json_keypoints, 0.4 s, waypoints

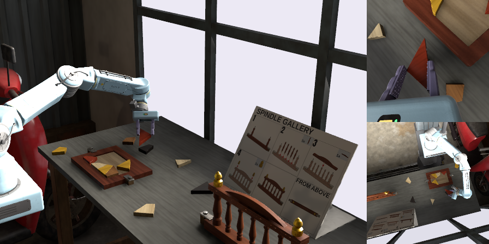R 659 72 80, -36 -56 -74, -84 55 0, 45. Base. Camera -259 -1536 842, 54 76 -36, 82 -58 -1
{"arm": {"points": [702.6, 139.3, 169.2, 686.1, 54.3, 79.9, 631.5, 90.1, 79.8]}, "base": [0.0, 0.0, 0.000]}

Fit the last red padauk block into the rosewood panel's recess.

{"arm": {"points": [675.6, 76.4, 160.6, 606.4, 19.0, 75.7, 585.6, 74.6, 75.8]}}
